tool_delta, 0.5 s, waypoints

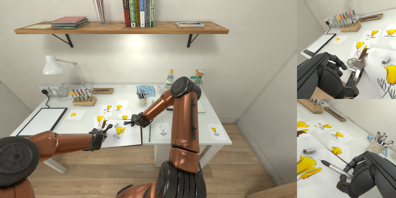R -123 705 500, -36 93 -4, -11 1 99, 2, tips 14 28 91, 16 45 92, 5 38 52, -9 36 48. L -290 659 386, 20 92 35, 86 0 -51, 16, tips 14 -19 90, 14 -59 91, 5 -37 62, -8 -34 56. Camera 770, 0 68 74, 100 0 0

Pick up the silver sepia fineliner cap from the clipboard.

R482545409515497482499t501507497i501494497m500500500r500499501 L568478583500500500499t500500500i500501500m501500500r500500500
